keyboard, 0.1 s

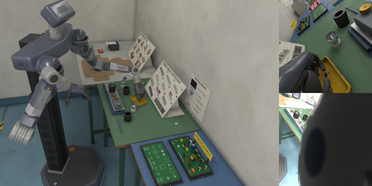R -287 739 944, 0 100 0, 76 -1 65, 96, tips 15 -12 123, 21 106 124, 4 106 125, -13 107 122, -28 104 102. L 57 1083 1451, 0 100 0, -42 0 91, 10, tips 17 -29 107, 18 -64 108, 6 -45 66, -10 -41 59, -21 -41 53. Base. Camera 1106, 4 57 82, 100 -7 0

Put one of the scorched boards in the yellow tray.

L> f6 x10
